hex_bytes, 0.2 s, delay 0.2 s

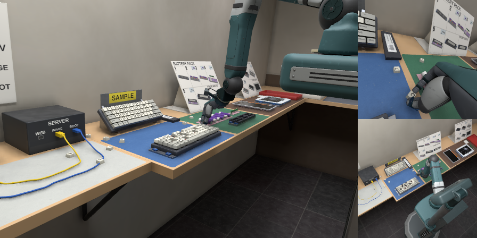R 123 302 1106, -31 95 -3, -11 -1 99, 6, tips 15 31 125, 16 59 126, 7 44 74. Camera 1138, 1 25 97, 100 -6 0

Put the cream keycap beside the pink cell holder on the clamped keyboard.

8A07A382C8208027A8F96800800800800800800800800800
